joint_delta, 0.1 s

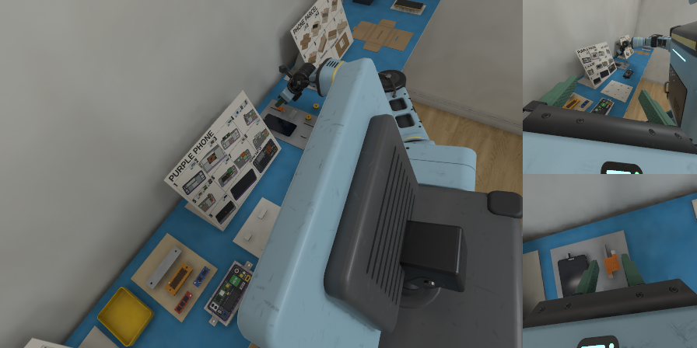R joints 95 74 -88 64 -85 44 -1, 560 -661 899, 52 -6 -85, -18 -98 -4, 41. L joints 27 48 40 123 -50 86 -42, 341 329 1188, 29 -94 -16, -95 -26 -15, 110. Torso joints 448. Base. Camera 227 131 1760, 27 -42 -87, -92 -39 -10

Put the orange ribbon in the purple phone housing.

R491535500541495490520500 L500500500499500501500500 B509496509
